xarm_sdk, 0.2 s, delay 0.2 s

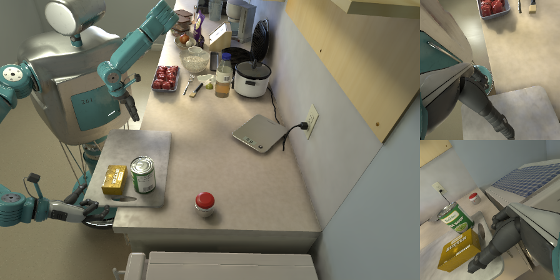R 576 -237 50, -20 90 -39, 98 15 -16, 66, tips 16 -20 120, 21 42 64, 4 80 125. L 331 70 67, 58 3 -82, 76 -39 52, 74, tips 17 28 116, 21 -42 63, 4 -80 125. Camera 1127 -384 760, -48 57 -67, 72 69 7
right.set_servo_cartesian([576.2, -237.3, 49.6, -158.2, -65.2, 79.0])
right.set_gripper_position(586)
right.move_thumb(16.0, -20.1, 119.9)
right.move_index(20.9, 42.0, 63.6)
right.move_middle(4.1, 80.3, 125.3)
left.set_servo_cartesian([331.3, 70.1, 67.1, 147.5, -14.6, 71.6])
left.set_gripper_position(659)
left.move_thumb(17.2, 28.5, 115.8)
left.move_index(20.8, -41.9, 63.5)
left.move_middle(4.5, -80.1, 125.3)

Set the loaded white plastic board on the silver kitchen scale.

right.set_servo_cartesian([573.0, -232.1, 25.5, -153.6, -61.6, 74.8])
right.set_gripper_position(587)
right.move_thumb(16.0, -20.2, 120.0)
right.move_index(20.9, 41.5, 64.0)
right.move_middle(4.1, 80.1, 125.2)
left.set_servo_cartesian([335.3, 64.1, 28.6, 147.6, -14.4, 71.5])
left.set_gripper_position(657)
left.move_thumb(17.1, 29.7, 115.2)
left.move_index(20.9, -41.9, 63.4)
